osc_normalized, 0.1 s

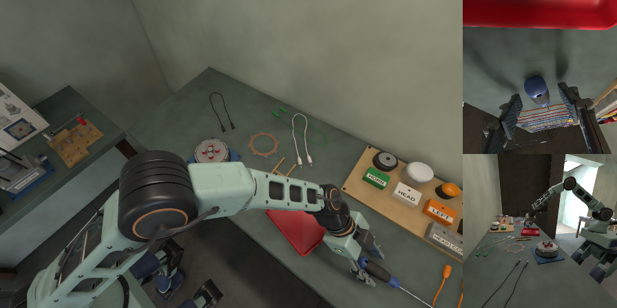R 557 -465 33, 7 -71 -70, 99 10 -1, 65. Base. Camera 316 -253 689, 35 41 -84, 66 -75 -9

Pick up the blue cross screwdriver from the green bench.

[0.000, -0.014, -0.016, 0.000, 0.000, 0.000, 0.06, 0.000, 0.000, 0.000]
